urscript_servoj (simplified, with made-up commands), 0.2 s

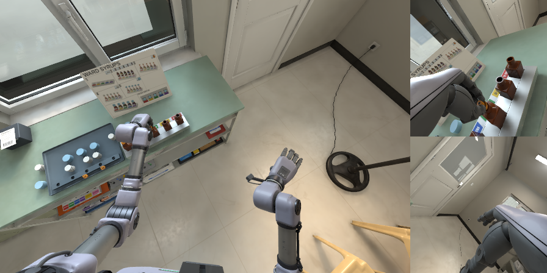R joints -26 7 135 139 58 -140, 390 -304 244, 37 -38 -85, 75 -42 52, 96, tips 15 -12 123, 26 105 124, 5 106 125, -16 106 122, -40 102 103. L joints 8 9 89 6 -55 5, 544 340 139, 7 0 -100, -99 -8 -7, 5, tips 15 -35 124, 21 -55 126, 5 -55 124, -12 -43 55, -28 -40 50. Torso joints 609. Base. Camera 216 6 916, 36 4 -93, 10 -99 0
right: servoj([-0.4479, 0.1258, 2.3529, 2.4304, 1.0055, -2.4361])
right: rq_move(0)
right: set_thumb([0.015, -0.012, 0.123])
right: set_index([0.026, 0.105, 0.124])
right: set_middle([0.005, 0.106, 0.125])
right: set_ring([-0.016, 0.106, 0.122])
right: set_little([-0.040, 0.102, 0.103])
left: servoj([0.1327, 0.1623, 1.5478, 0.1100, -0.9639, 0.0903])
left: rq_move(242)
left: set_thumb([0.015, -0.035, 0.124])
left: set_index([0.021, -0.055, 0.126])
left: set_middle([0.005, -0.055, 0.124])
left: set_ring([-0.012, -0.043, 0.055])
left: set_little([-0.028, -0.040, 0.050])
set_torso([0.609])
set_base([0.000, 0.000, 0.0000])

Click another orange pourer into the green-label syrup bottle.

left: servoj([0.1327, 0.1605, 1.5351, 0.1092, -0.9509, 0.0891])
left: rq_move(255)
left: set_thumb([0.016, -0.048, 0.120])
left: set_index([0.020, -0.043, 0.121])
left: set_middle([0.005, -0.052, 0.122])
left: set_ring([-0.012, -0.042, 0.056])
left: set_little([-0.027, -0.040, 0.051])
set_base([0.000, 0.000, 0.0001])
